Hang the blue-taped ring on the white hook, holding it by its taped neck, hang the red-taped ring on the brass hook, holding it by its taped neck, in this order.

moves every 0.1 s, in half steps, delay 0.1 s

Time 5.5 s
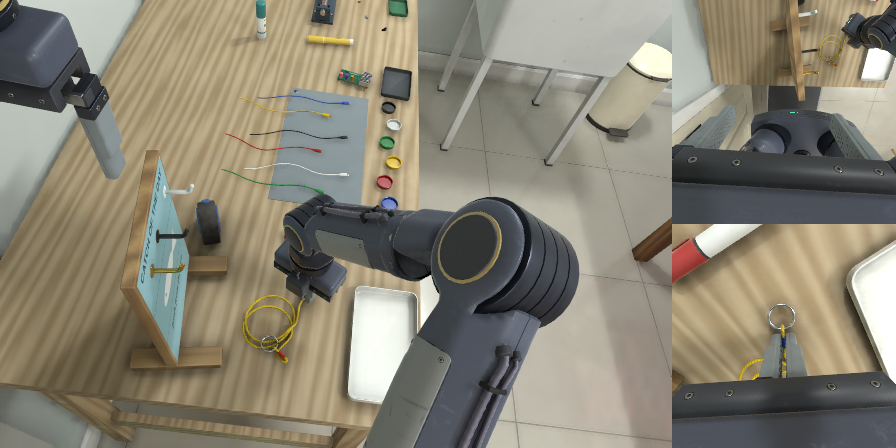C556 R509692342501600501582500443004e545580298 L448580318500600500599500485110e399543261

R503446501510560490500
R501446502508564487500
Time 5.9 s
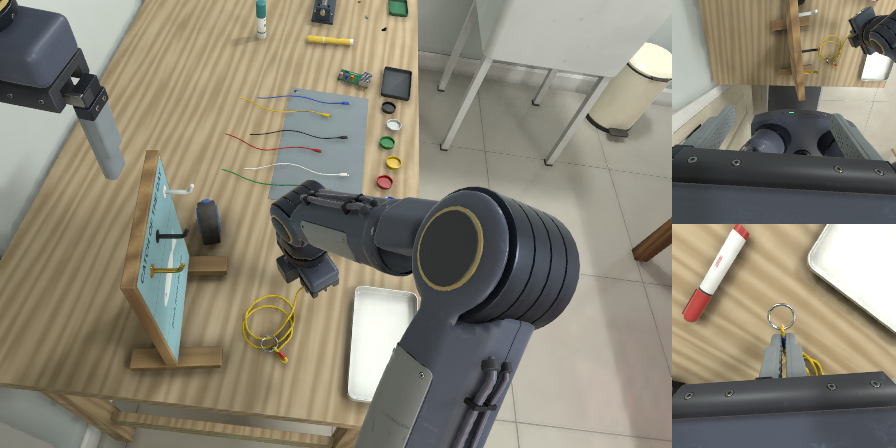C556 R510681342510599505550500413004e538570293 L448580318500600500599500485110e399543261

R494460502504570485500
R489464502503570483500
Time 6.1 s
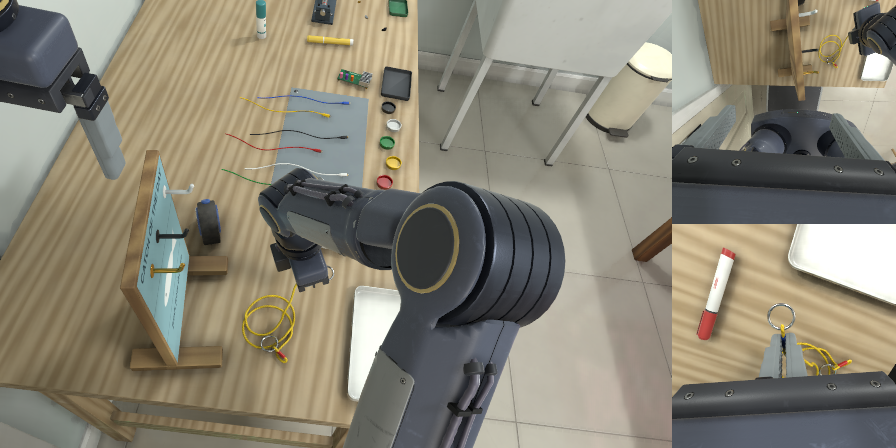C556 R509677342516599504525500403004e533567292 L448580318500600500599500485110e399543261

R487468502501566484500
R486468500499568484500
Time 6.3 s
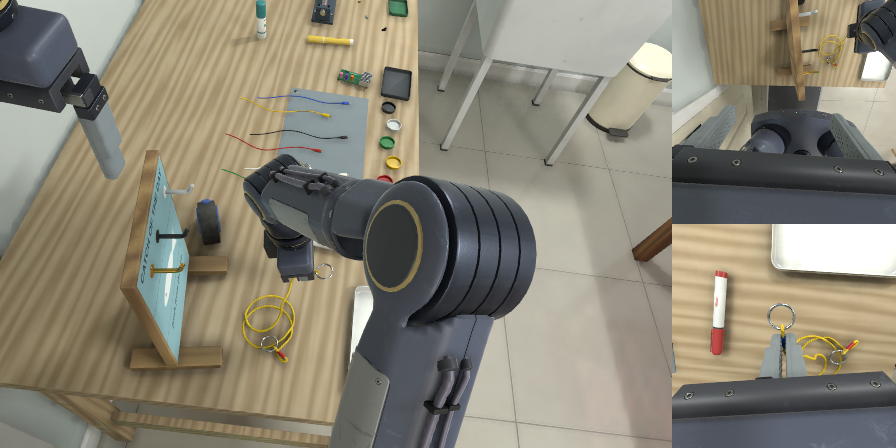C556 R508673343522598500500500400004e528565292 L448580318500600500599500485110e399543261

R486470500497568485500
R486470500495568486500
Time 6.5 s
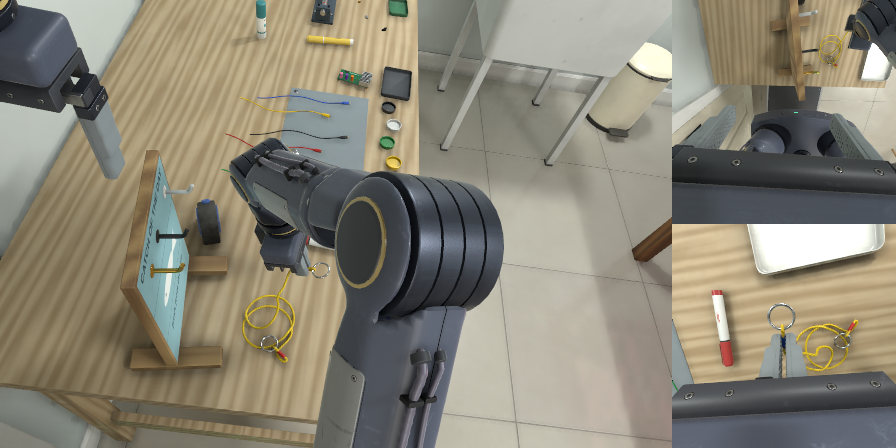C556 R506670343527596493474500403004e523566293 L448580318500600500599500485110e399543261

R484468499494568487500
R484468499492568488500
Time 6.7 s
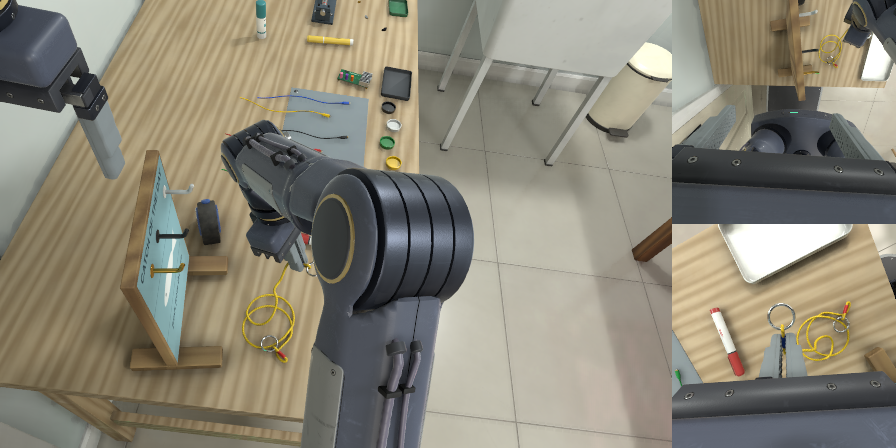C556 R505667343528594484450500413004e518567294 L448580318500600500599500485110e399543261

R482468498490566490500
R482468498489568491500
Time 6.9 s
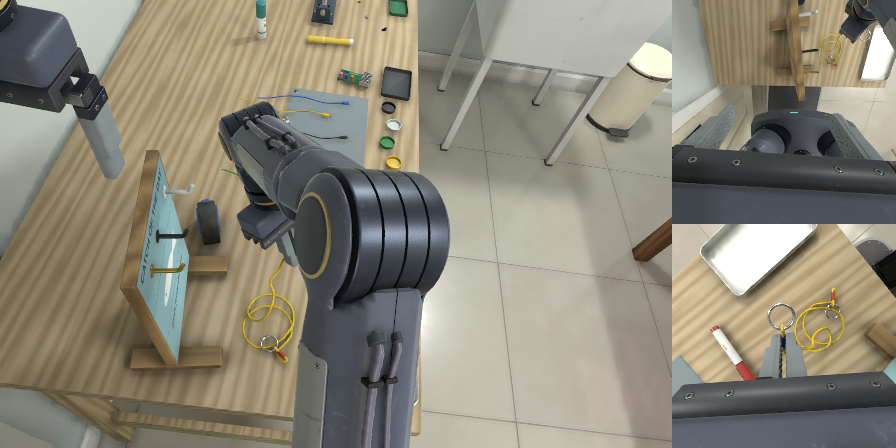C556 R503663343527593474430500428004e515569296 L448580318500600500599500485110e399543261

R480468499487568492500
R479470498488568494500
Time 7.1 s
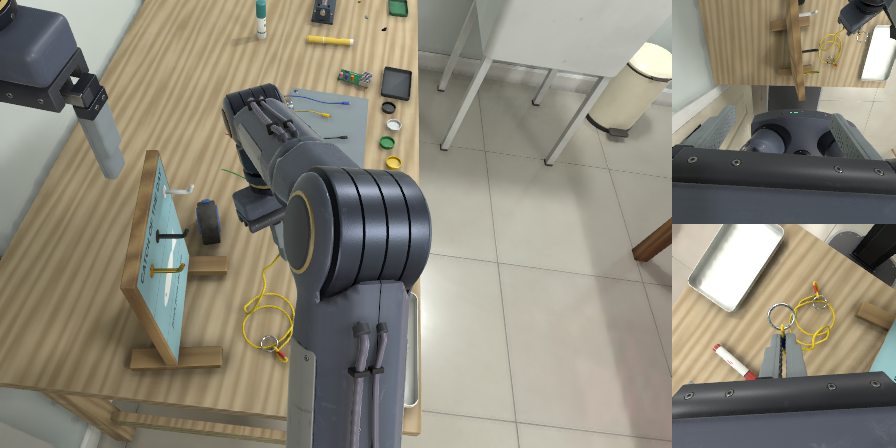C556 R501660343522590463414500449004e513572298 L448580318500600500599500485110e399543261

R477470499487568495500
R478468500486568497500
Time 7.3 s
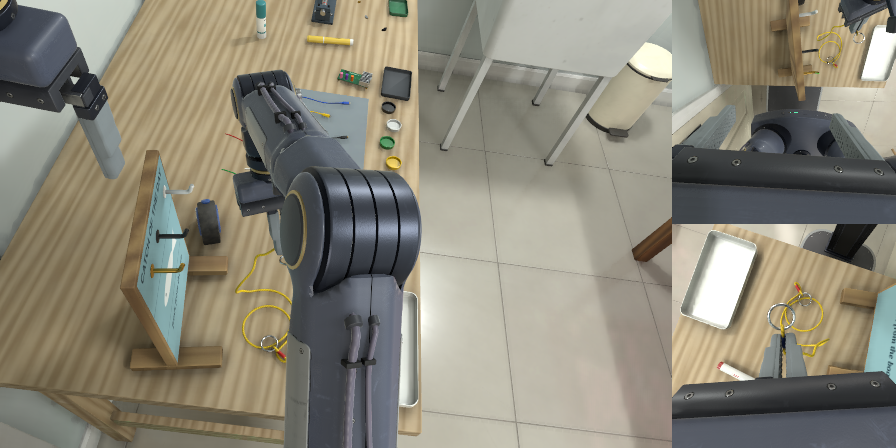C556 R498656344513588455404500473004e512574301 L448580318500600500599500485110e399543261

R477468501486568500500
R475468503486566500500
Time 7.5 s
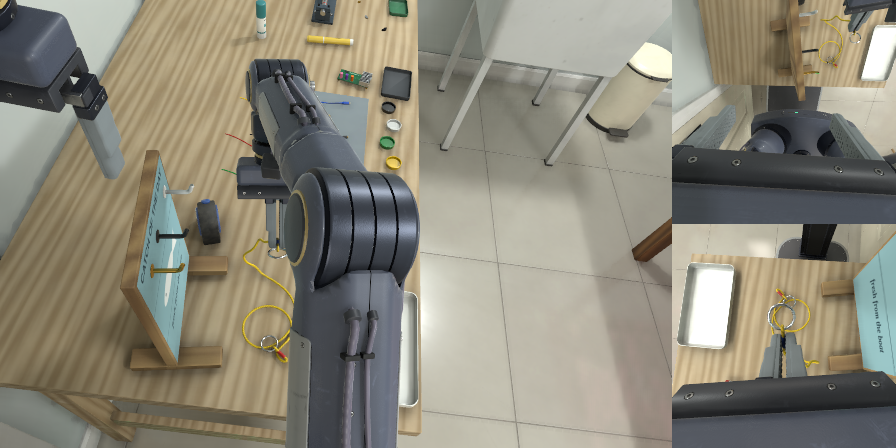C556 R495653344501585448400500498004e513577302 L448580318500600500599500485110e399543261

R473468504485568503500
R472468505486568505500
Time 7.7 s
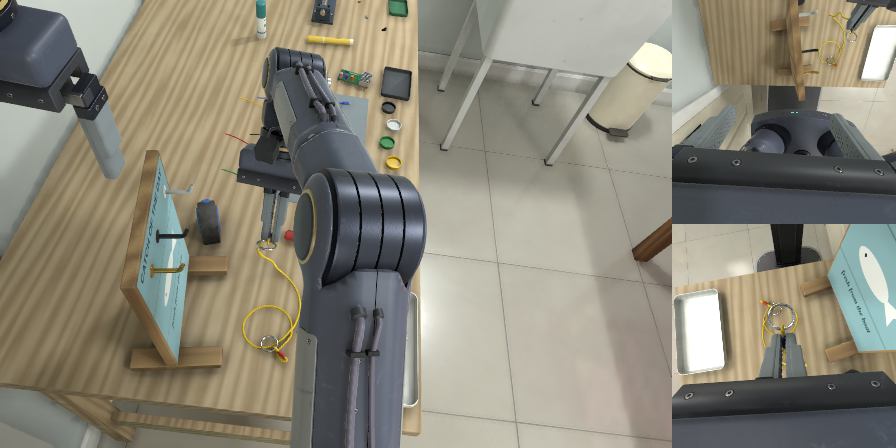C556 R492649345487582445403500523004e515578303 L448580318500600500599500485110e399543261

R475468505487566506500
R474466508488568508500
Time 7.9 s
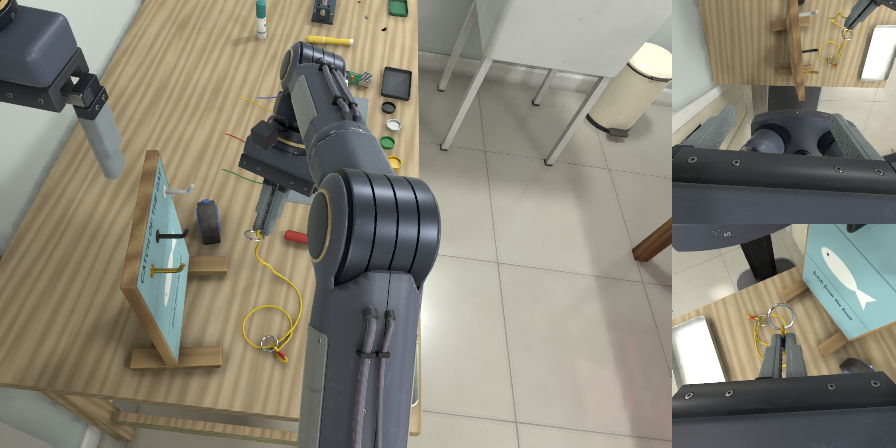C556 R489646345472579446412500547004e518578303 L448580318500600500599500485110e399543261

R474466511490570510500
R474466511491568511500
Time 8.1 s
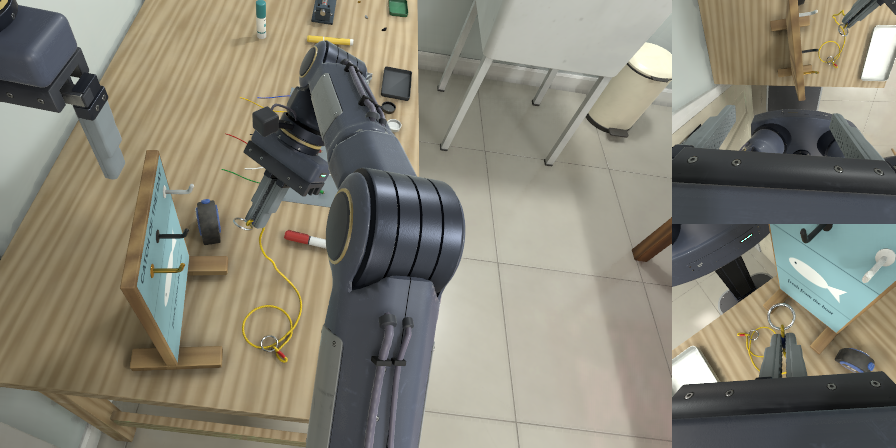C556 R487643347456576452427500568004e521576301 L448580318500600500599500485110e399543261

R475466513492568513500
R476468514495568513500
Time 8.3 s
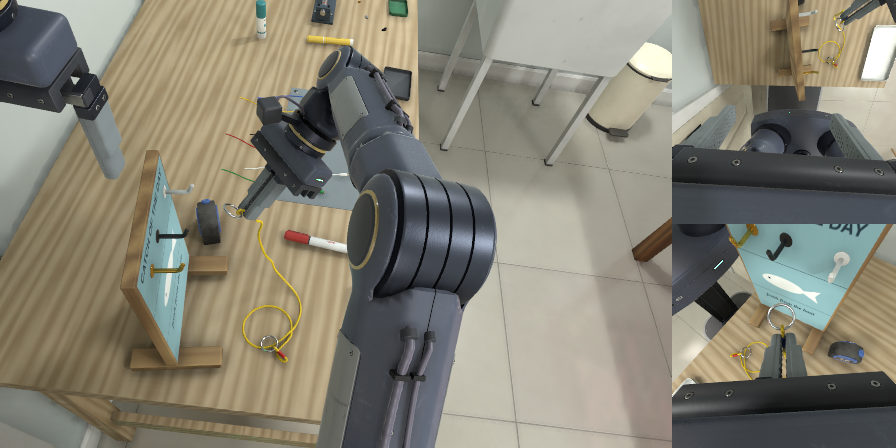C556 R484639348441572462446500584004e525572298 L448580318500600500599500485110e399543261

R479468515496564512500
R485474513498552511500
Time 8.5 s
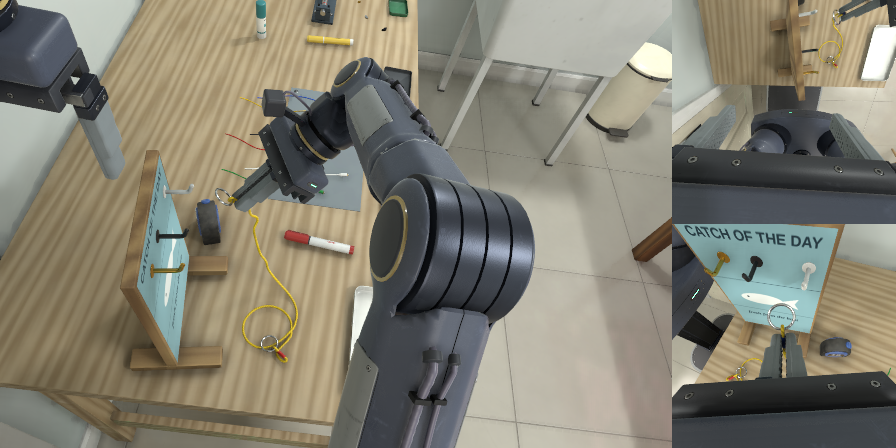C556 R481636350430568477469500595004e528567293 L448580318500600500599500485110e399543261

R490482510498536508500
R493490505499520503500
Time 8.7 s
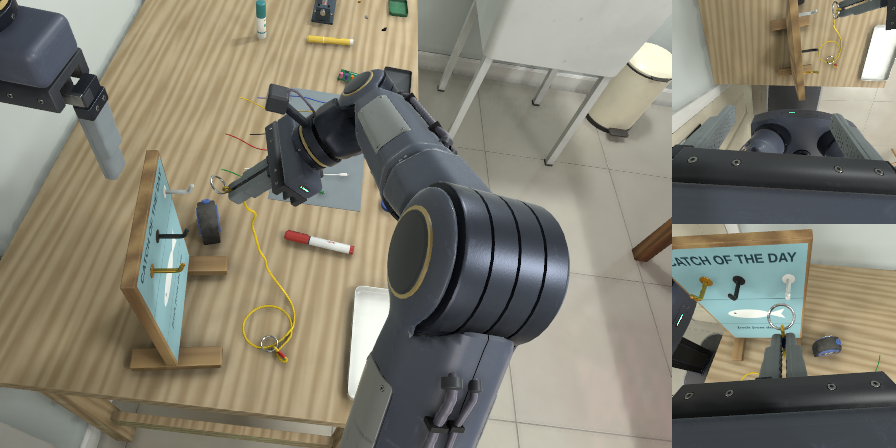C556 R480633351425565490487500599004e530562288 L448580318500600500599500485110e399543261

hold
hold
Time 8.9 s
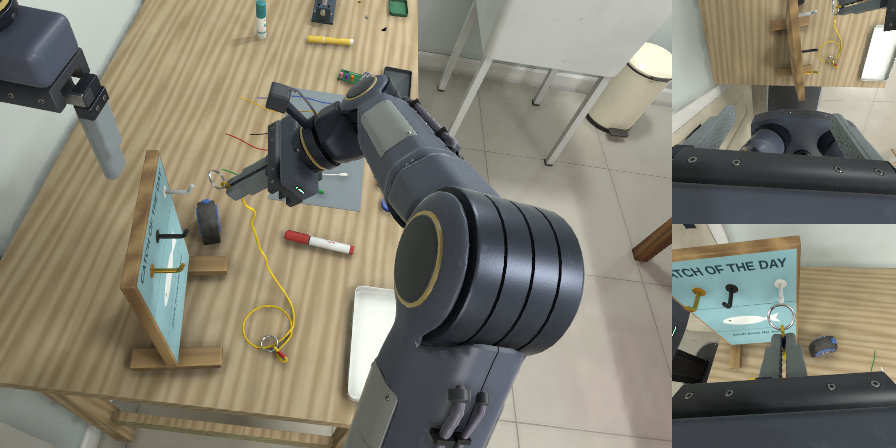C556 R479632352424564494492500600004e531561286 L448580318500600500599500485110e399543261

hold
R489504498501500502500
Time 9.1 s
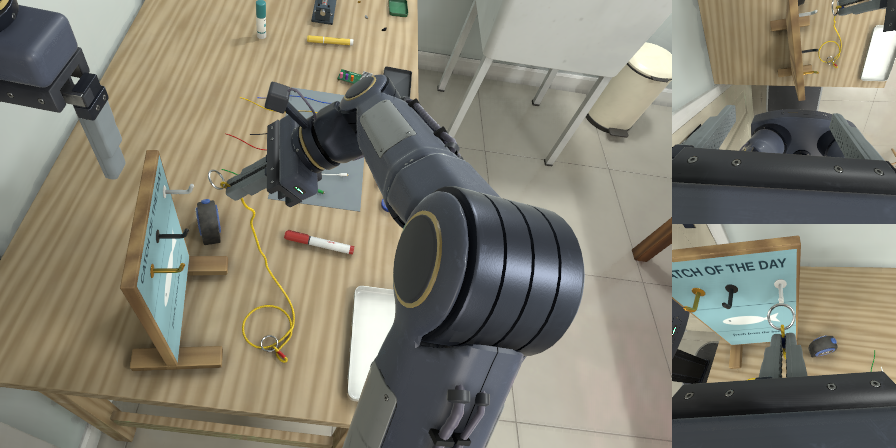C556 R479632352424565494492500600004e531560285 L448580318500600500599500485110e399543261

R476508497
R468512495
